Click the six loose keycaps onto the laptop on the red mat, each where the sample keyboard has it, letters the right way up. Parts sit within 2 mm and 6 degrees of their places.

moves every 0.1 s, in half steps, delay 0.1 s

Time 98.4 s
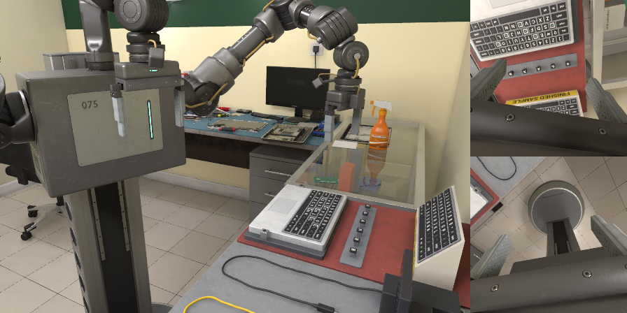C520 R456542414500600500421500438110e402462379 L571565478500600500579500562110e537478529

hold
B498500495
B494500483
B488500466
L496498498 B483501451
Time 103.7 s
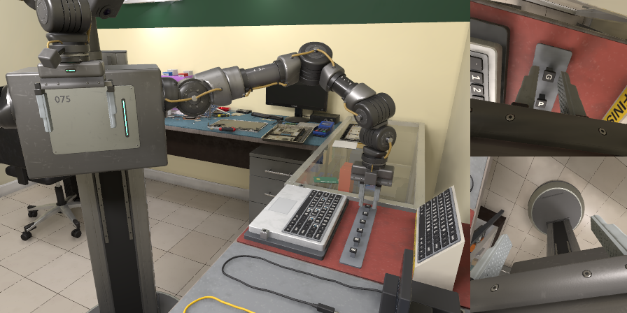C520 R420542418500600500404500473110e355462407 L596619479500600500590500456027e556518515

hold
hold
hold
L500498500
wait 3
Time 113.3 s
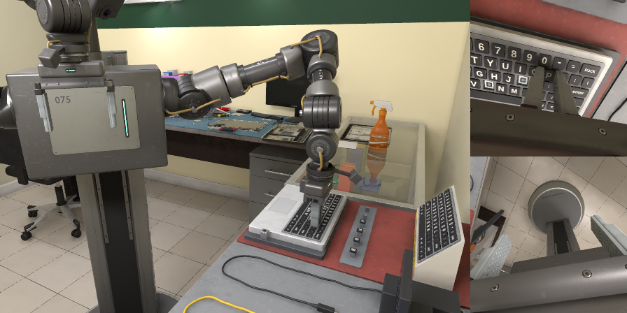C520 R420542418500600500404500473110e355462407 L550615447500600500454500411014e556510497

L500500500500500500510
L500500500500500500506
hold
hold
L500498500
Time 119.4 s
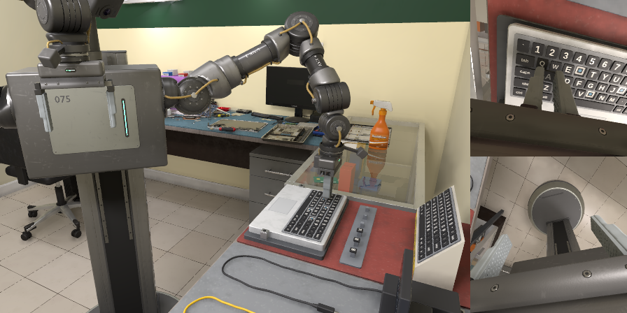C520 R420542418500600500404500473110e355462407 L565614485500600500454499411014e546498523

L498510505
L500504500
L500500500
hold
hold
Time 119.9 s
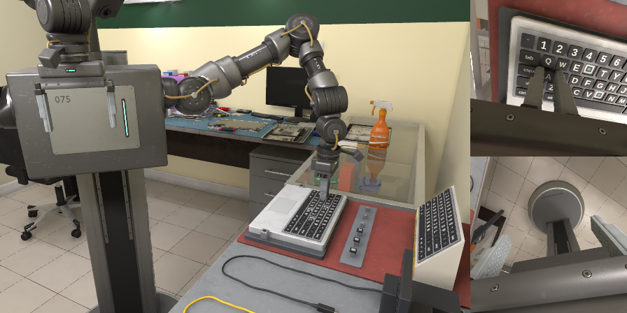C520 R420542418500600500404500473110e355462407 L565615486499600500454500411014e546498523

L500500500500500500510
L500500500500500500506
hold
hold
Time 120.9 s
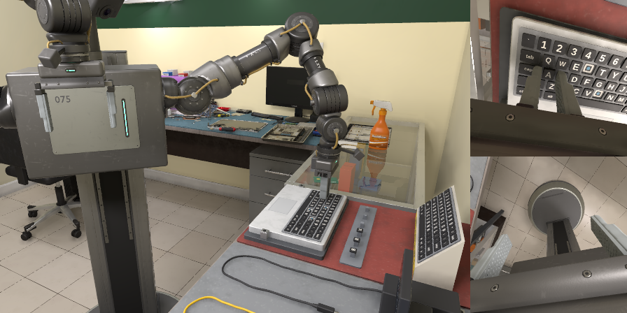C520 R420542418500600500404500473110e355462407 L565614486499600500454500411020e546497523

hold
hold
L500498500500500500480
hold
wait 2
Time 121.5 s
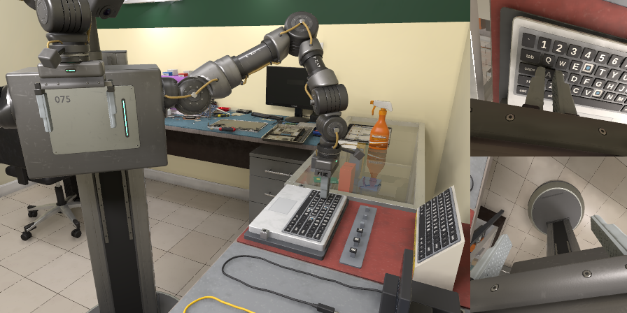C520 R420542418500600500404500473110e355462407 L565614486499600500454500411000e546497523

L498502501
L498508501
L497516499
L500522500
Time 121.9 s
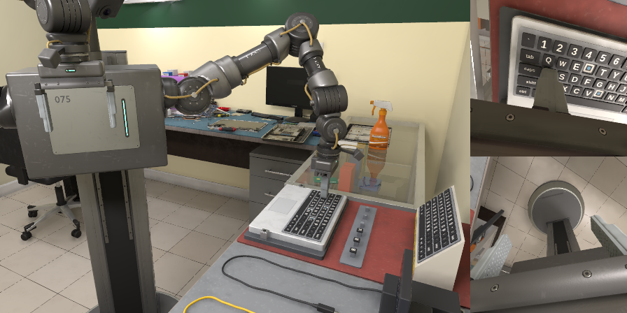C520 R420542418500600500404500473110e355462407 L565615486500600500454500411000e546498523

L500526500
L500528500500500500500
hold
L500510500
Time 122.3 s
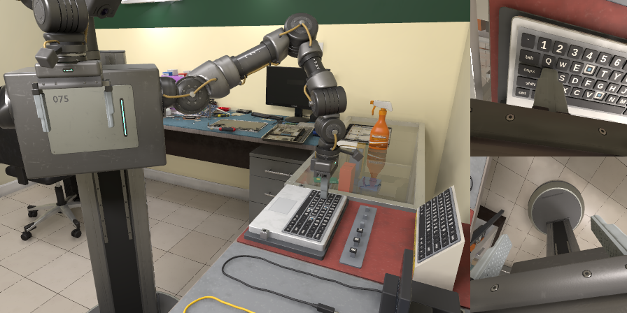C520 R419542418500600500404500473110e356462406 L565615486501600500454500411000e547499523

L500488500
L500480500
hold
hold
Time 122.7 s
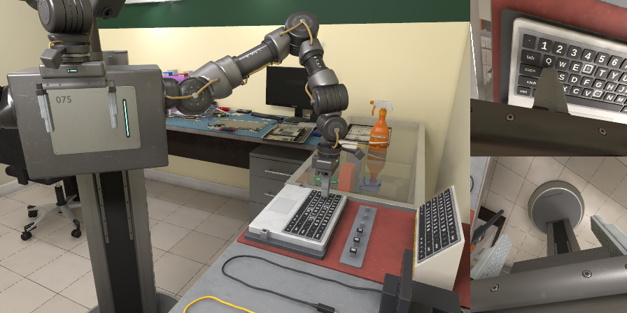C520 R420542418500600500404500473110e355462407 L565613486500600500454500411000e545496523

hold
L500500500
L505500491500500500527
L511492468
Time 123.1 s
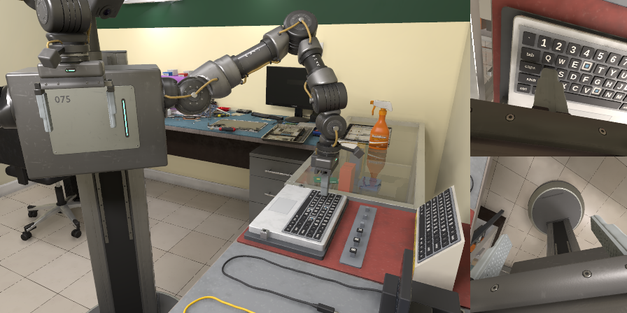C520 R420542418500600500404500473110e355462407 L565613486500600500454500411000e545496523

L520490440
L528492411
L535498397
L539504391
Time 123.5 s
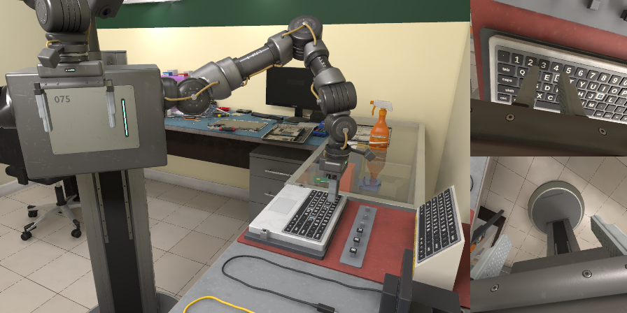C520 R419542418500600500404500473110e355462407 L570611470500600500454500411027e551503515

L537510391e533550420
L534516399e523534409
L528522411
L517530439
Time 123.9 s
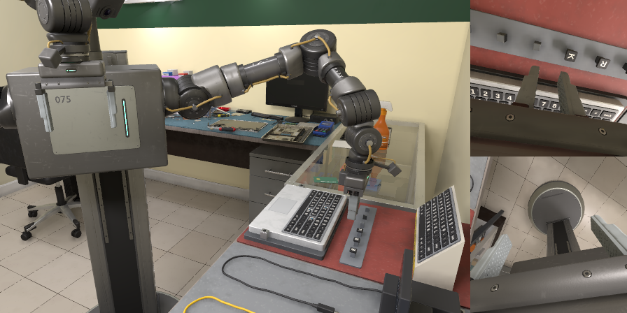C520 R420542418500600500404500473110e355462407 L577614452499600501455500411027e555510502

L510530464
L505520487
L503508496
L499502498
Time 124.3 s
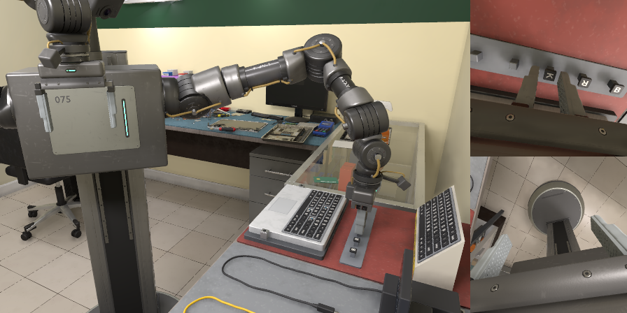C520 R420542418500600500404500473110e355462407 L579619446500600500454500411027e557513491

hold
hold
hold
L500500500500500500473
hold
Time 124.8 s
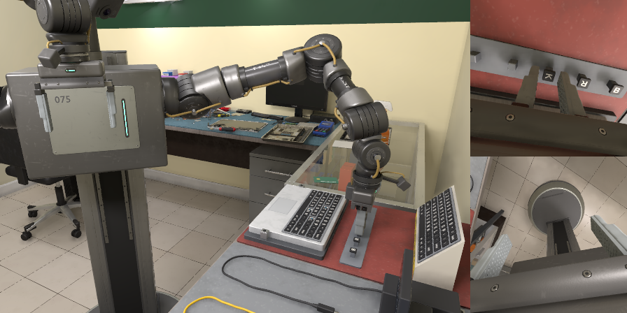C520 R420542418500600500404500473110e355462407 L579619445500600500454500411027e557513491

hold
hold
L498498501
L491482504500486500500
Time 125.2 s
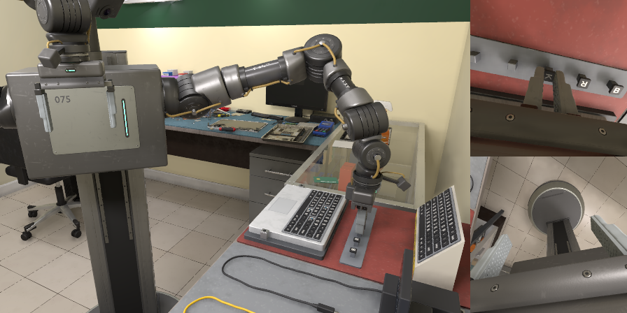C520 R420542418500600500404500473110e355462407 L579619445500600500454500411014e557513491

L482464509500468500500
L468458511500444500500
L453464518500424500500
L444476522501412502500
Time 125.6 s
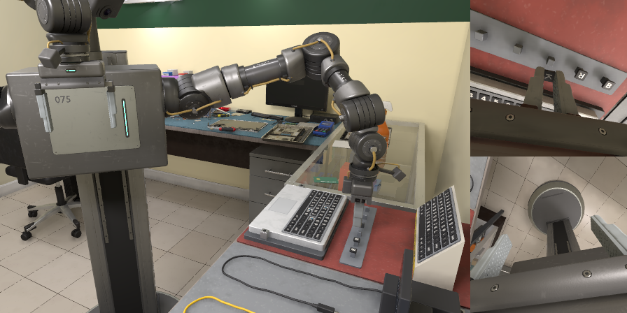C520 R420542418500600500404500473110e355462407 L574613447500600500481500402014e556512499

L441486524501410502500
L439494525503408501500
L438498523500410500500
L439504525500410500500e496498524
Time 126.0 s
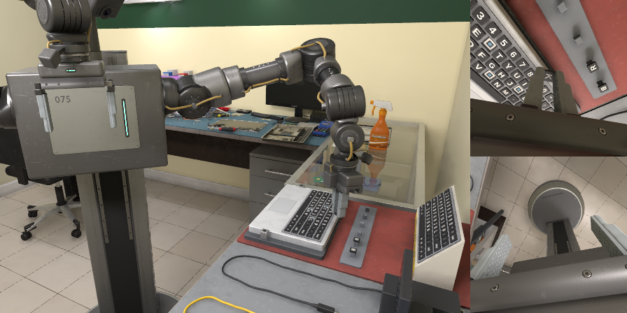C520 R420542418500600500404500473110e355462407 L562610452500600500543500410014e556516508

L441510524501410502500e495488513
L450518522501424502500
L462524514501446502500
L481522507500470500500
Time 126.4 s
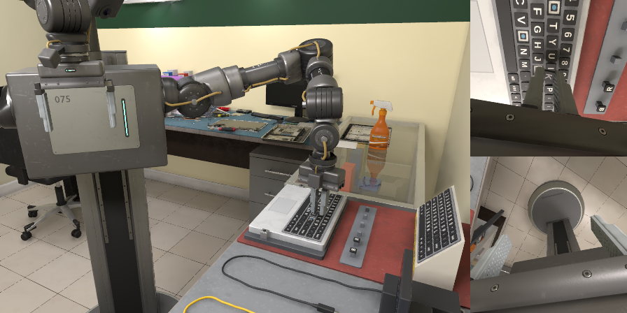C520 R419542418500600500404500473110e355462407 L552612456500600500582500443014e556515510

L493514503
hold
hold
hold
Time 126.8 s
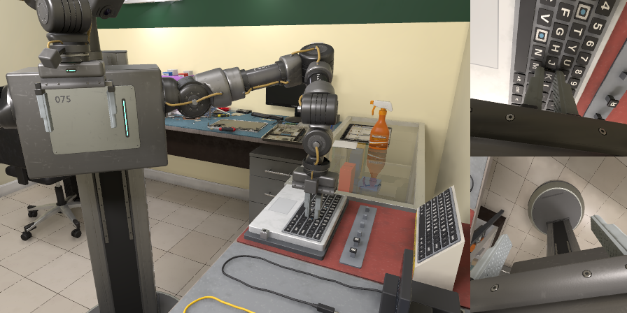C520 R420542418500600500404500473110e355462407 L549615457500600500589500454014e557518510

L500500500
hold
hold
L500500500500500500510
L500500500500500500506
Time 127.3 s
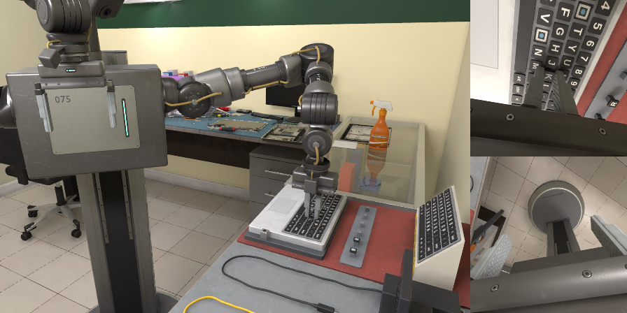C520 R420542418500600500404500473110e355462407 L549615457500600500589500454014e557518510

hold
hold
hold
L499496498
L497492499
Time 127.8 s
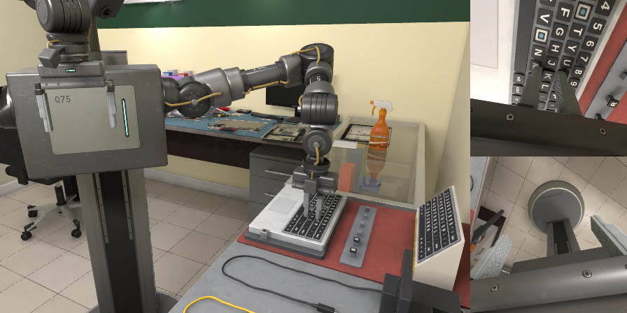C520 R420542418500600500404500473110e355462407 L550615457500600500589500454020e557518510

L498492501
hold
hold
L500500500
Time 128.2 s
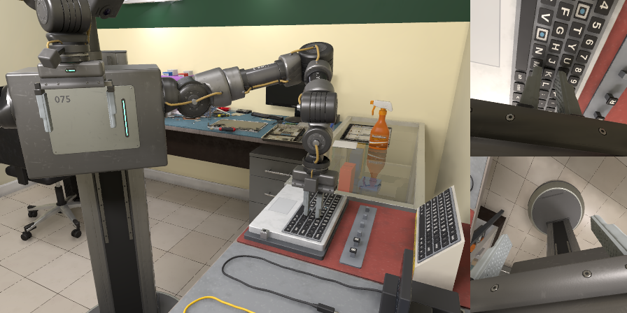C520 R420542418500600500404500473110e355462407 L549614457500600500589500454020e556517511

hold
hold
L500500500500500500480
hold
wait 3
